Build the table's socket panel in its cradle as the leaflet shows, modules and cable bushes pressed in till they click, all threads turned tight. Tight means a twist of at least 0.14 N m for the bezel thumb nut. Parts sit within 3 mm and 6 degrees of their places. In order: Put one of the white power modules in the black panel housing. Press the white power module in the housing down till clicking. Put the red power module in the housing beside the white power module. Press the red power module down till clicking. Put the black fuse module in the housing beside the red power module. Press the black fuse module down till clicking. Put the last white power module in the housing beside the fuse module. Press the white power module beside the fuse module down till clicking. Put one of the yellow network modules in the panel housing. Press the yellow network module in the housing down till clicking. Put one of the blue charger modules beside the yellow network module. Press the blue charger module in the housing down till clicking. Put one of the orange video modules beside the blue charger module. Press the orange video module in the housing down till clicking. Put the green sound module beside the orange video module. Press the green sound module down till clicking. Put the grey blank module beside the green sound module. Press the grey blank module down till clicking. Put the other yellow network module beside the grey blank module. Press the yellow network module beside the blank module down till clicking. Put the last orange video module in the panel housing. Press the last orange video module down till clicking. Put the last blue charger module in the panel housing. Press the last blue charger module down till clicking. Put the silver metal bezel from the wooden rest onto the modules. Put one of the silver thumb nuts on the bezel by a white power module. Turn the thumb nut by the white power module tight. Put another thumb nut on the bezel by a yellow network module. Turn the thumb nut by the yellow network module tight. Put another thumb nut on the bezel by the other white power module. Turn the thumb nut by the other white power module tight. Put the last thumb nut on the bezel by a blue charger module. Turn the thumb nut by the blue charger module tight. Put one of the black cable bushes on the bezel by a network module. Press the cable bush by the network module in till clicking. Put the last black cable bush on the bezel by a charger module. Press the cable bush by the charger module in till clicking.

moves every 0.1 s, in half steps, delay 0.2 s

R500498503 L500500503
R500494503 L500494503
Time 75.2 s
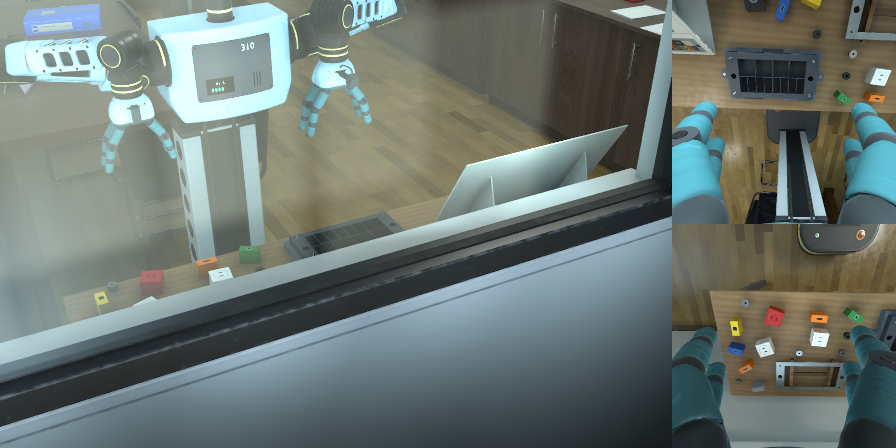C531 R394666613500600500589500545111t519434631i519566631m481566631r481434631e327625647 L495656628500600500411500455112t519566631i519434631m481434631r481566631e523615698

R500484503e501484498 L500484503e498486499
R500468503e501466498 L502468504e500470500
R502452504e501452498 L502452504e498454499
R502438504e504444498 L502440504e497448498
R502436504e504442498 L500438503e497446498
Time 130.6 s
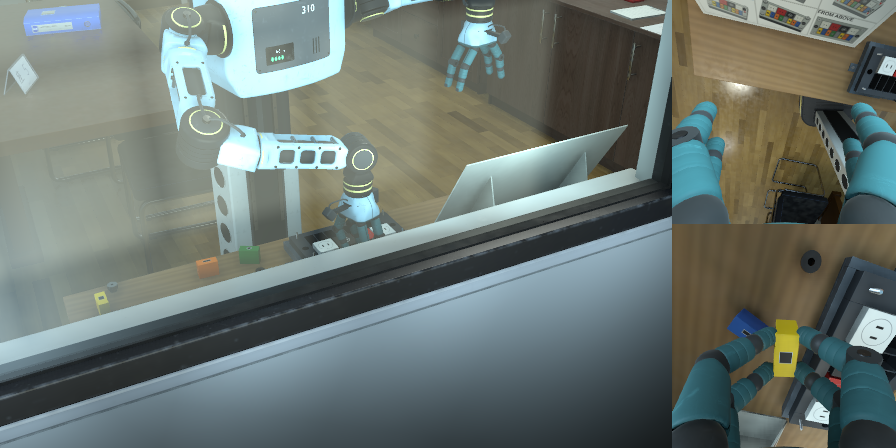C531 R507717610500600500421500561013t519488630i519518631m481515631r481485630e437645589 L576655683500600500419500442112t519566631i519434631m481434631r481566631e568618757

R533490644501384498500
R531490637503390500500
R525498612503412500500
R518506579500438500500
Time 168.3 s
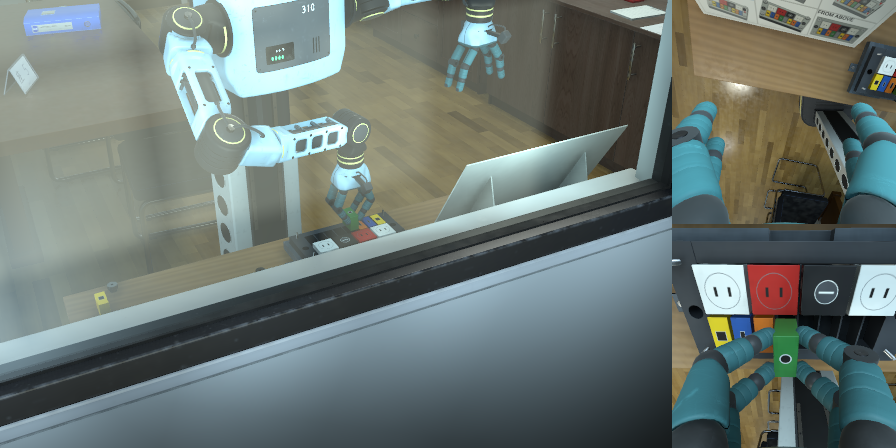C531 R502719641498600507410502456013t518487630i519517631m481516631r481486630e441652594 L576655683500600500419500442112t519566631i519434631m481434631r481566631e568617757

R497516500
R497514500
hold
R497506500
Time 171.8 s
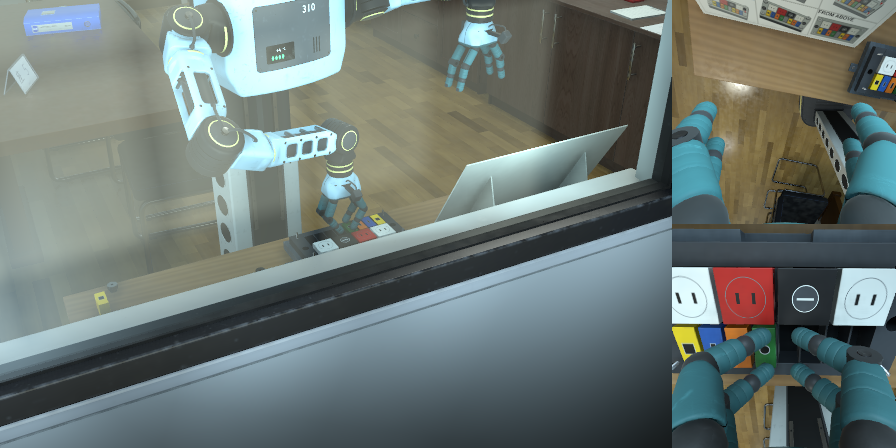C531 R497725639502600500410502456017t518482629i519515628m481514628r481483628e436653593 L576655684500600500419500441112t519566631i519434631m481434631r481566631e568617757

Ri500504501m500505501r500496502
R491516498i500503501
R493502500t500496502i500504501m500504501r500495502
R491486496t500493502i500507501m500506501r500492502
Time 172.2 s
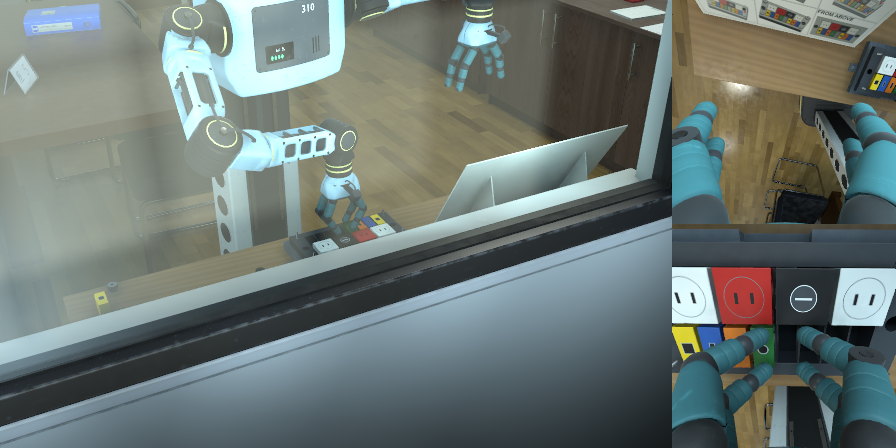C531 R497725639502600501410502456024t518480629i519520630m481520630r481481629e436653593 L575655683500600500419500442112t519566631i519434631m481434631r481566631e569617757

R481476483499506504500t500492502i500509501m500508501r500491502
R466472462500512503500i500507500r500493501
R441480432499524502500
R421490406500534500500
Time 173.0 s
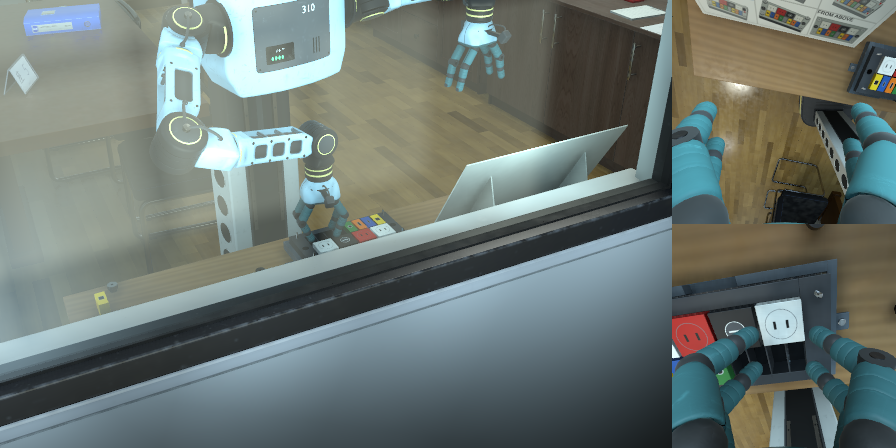C531 R481720620501600501403501478042t518471632i519529631m481529631r481471631e411645586 L575655683500600500419500442112t519566631i519434631m481434631r481566631e568617757

R395502374500546503500
R396504373499546502500
R396504373499546502500
R396502373499548502500
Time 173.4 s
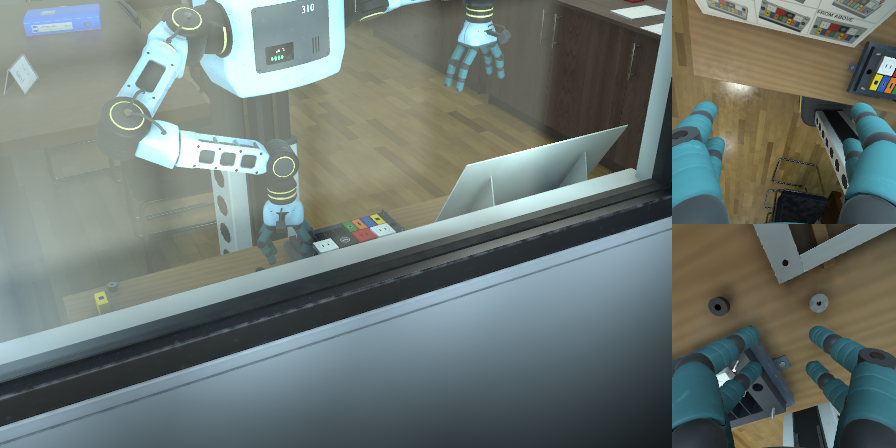C531 R462721598500600501400500506042t518471632i519530631m481529631r481471631e390636588 L575655683500600500419500442112t519566631i519434631m481434631r481566631e568617757

R395502374499546502500
R395502374497546500500
R395502374497546500500
R395502374498546499500
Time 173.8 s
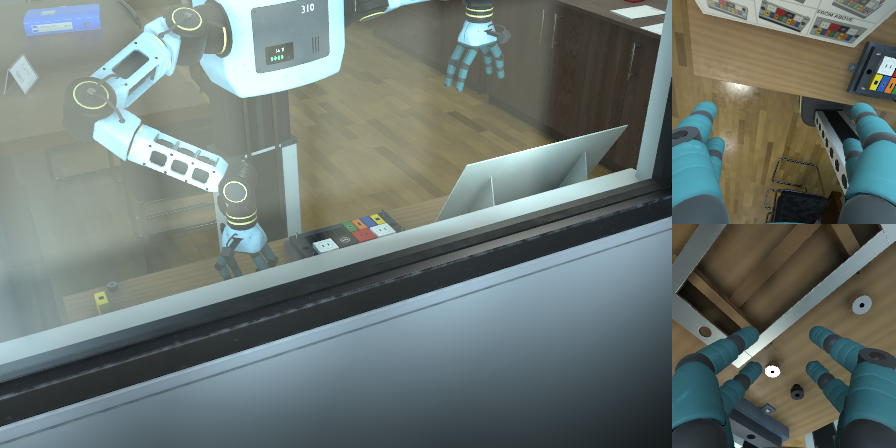C531 R444721575500600501406500534042t518471632i519530631m481529631r481471631e378629593 L575655683500600500419500442112t519566631i519434631m481434631r481566631e568617757

R396502373500546500500
R396502375499546502500
R403502380499544502500
R410506391497540500500e524508485
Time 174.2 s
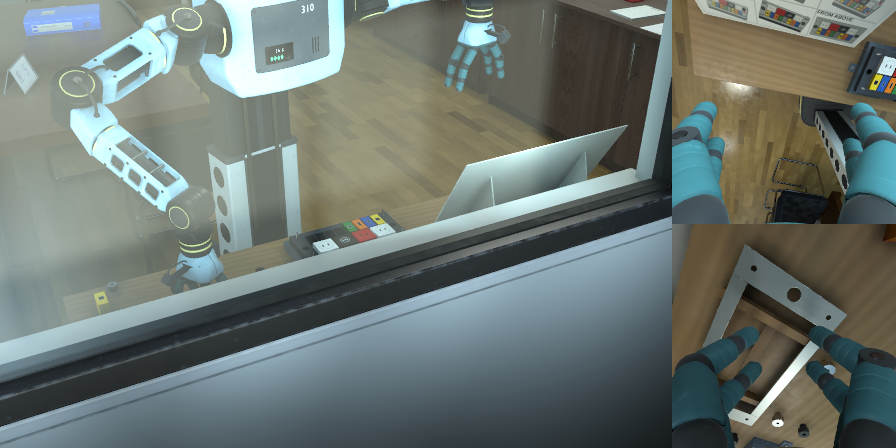C531 R425722552501600501420500560042t518471632i519530631m481529631r481471631e376627594 L575655683500600500419500442112t519566631i519434631m481434631r481566631e568617757

R429514415497532500500
R452518441496520502500
R475514471498510503500
hold
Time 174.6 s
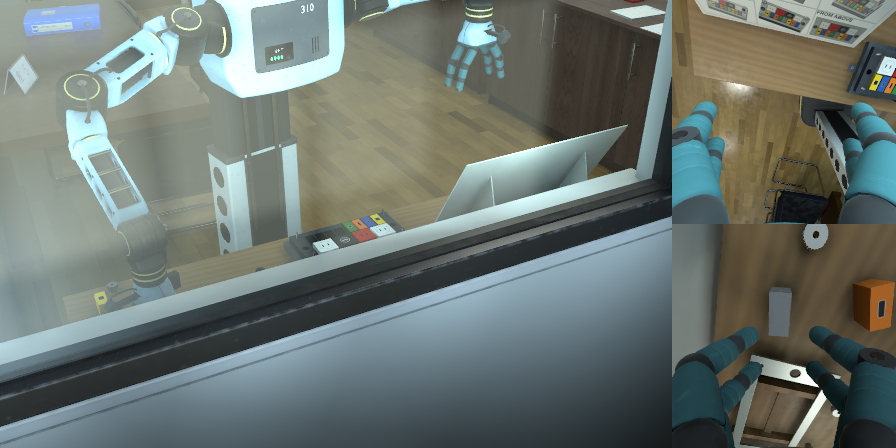C531 R410724534501600501436500577042t518471632i519530631m481529631r481470631e380629591 L575655683500600500419500442112t519566631i519434631m481434631r481566631e568617757

R500502500
hold
hold
hold
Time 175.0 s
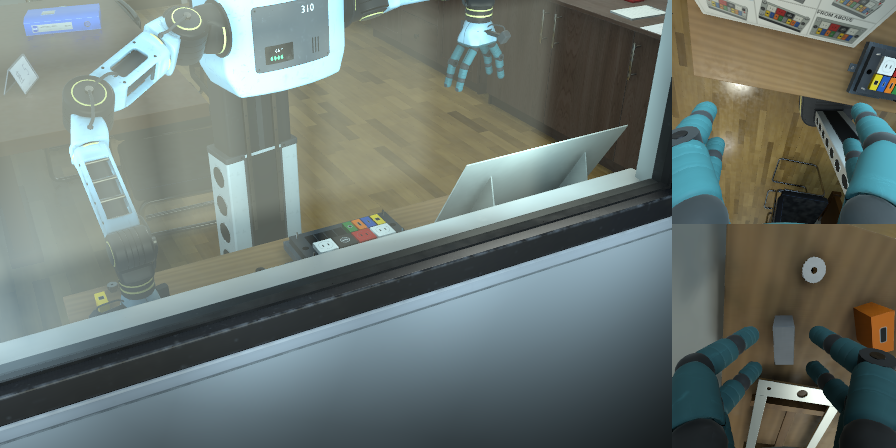C531 R408725531500600500438500578042t518471632i519530631m481529631r481470631e381630591 L575655683500600500419500442112t519566631i519434631m481434631r481566631e568617757

hold
hold
R502498501
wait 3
R499510504t500506500i500495500m500494500r500505500
R499520504498502499500
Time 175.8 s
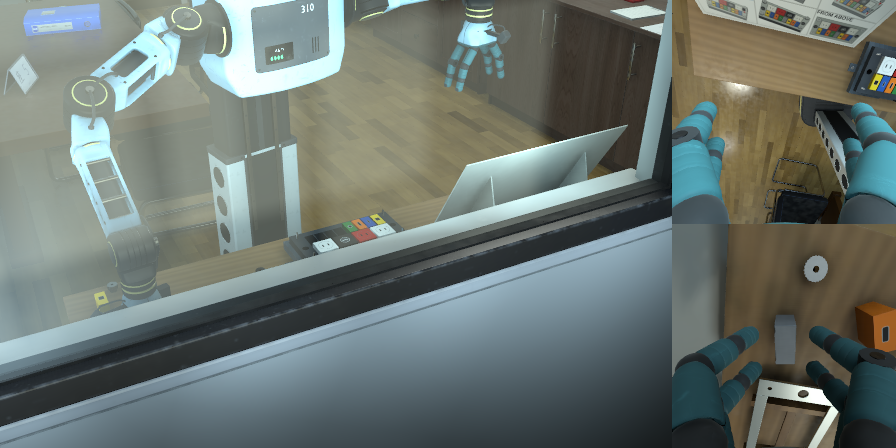C531 R408725531500600500438500578042t518471632i519530631m481529631r481470631e382630591 L575655683500600500419500442112t519566631i519434631m481434631r481566631e568617757

R499526504t500506500i500495500r500505500
R500524503t500506500i500495500m500494500r500505500
Rt500506500i500495500m500494500r500505500
Rt500506500i500495500m500494500r500505500
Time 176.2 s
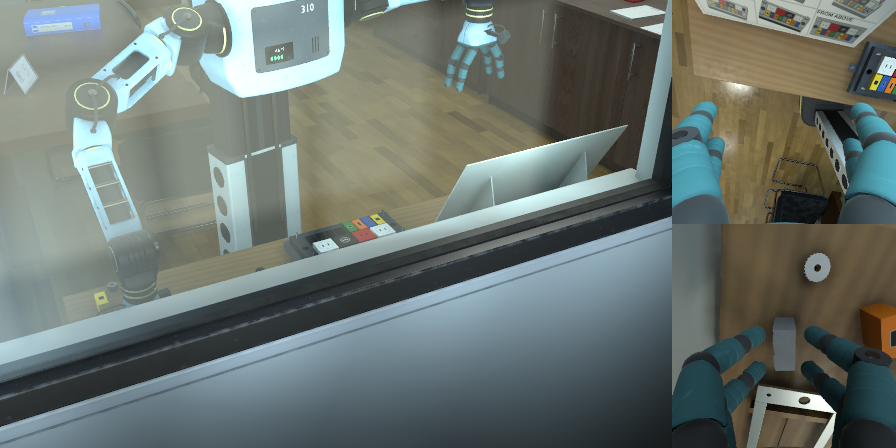C531 R409729531500600500438500579030t518478632i519524631m481523631r481476631e383632591 L575655683500600500419500442112t519566631i519434631m481434631r481566631e568617757

Rt500506500i500495500m500494500r500505500
Rt500506500i500495500m500494500r500505500
Rt500506500i500495500m500494500r500505500
R499500502t500503499i500498499m500497499r500502499
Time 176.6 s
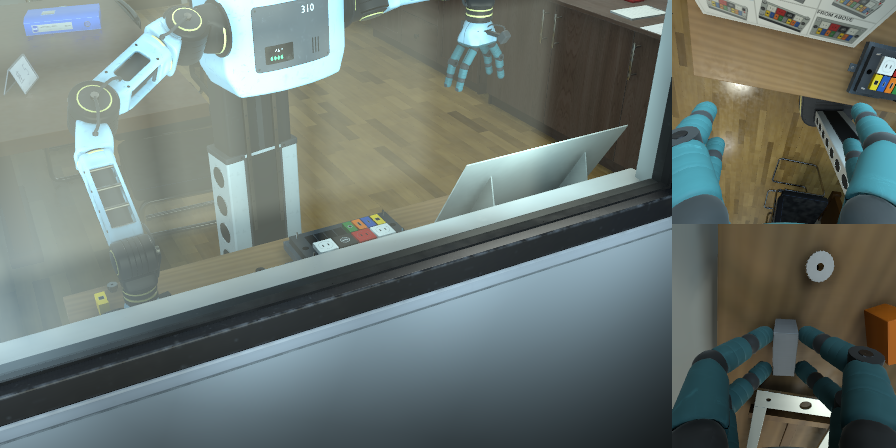C531 R409730531500600500438500579018t518485632i519519631m481516632r481481631e383633590 L575655683500600500419500442112t519566631i519434631m481434631r481566631e568617757

Rt500515493i500479491m500479490r500520491
R499496502t500526484i500462476m500462475r500537477
R502474504t500533477i500453464m500454462r500546465
R506450509500498500500t500532479m500455463
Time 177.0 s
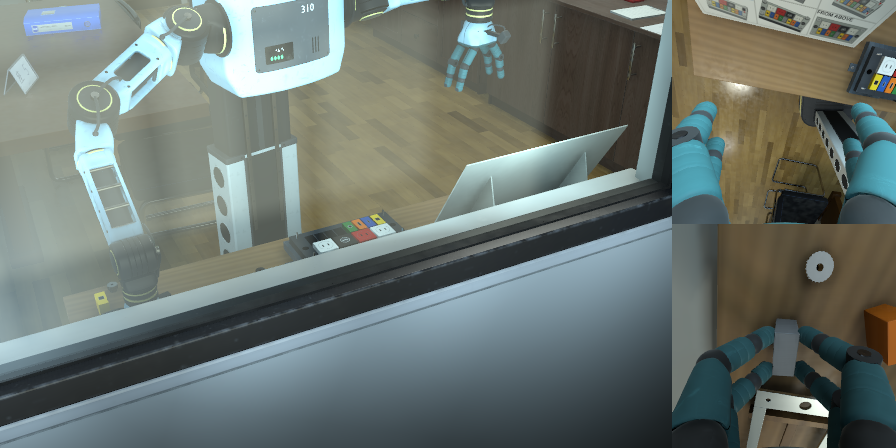C531 R408730531500600500438500579015t519487631i519518631m481515631r481484630e383633590 L575655683500600500419500442112t519566631i519434631m481434631r481566631e568617757

R523434530500490500500t500531480r500543467
R542432557501478498500
R565446583501468498500
R582466603503462500500
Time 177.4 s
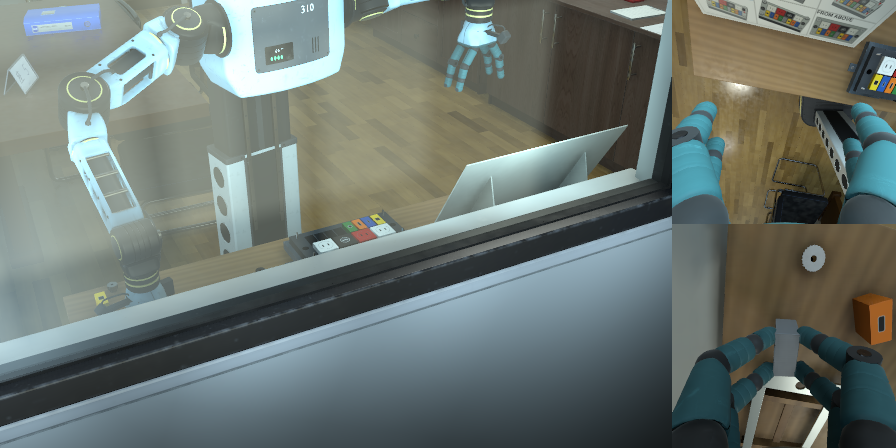C531 R413719537500600499432501573013t519488630i519518631m481515631r481485630e377627593 L575655683500600500419500442112t519566631i519434631m481434631r481566631e568617757

R594484617503458500500
R599492624503456500500
R600496627501456498500
R601498628501456498500
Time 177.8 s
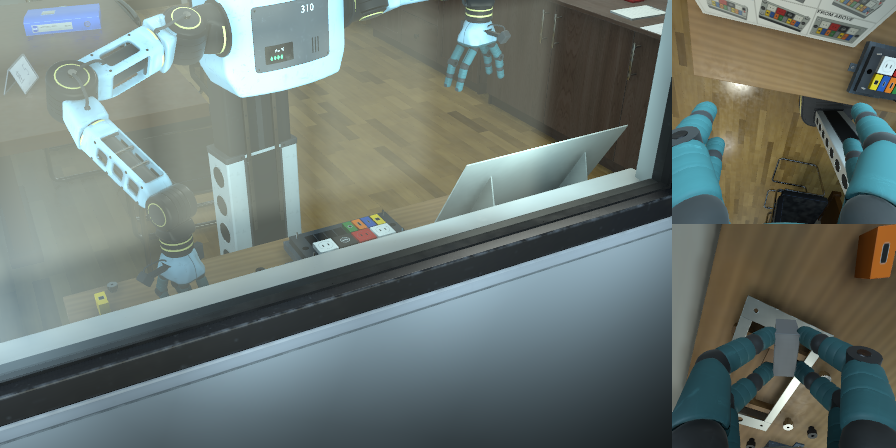C531 R428716555500600500418500557013t519488630i519518631m481515631r481485630e374624595 L575655683500600500419500442112t519566631i519434631m481434631r481566631e568617757

R601498628503454500500e531520479
R601498628503454500500e547526471
R600498627503454500500
R600498627501456498500
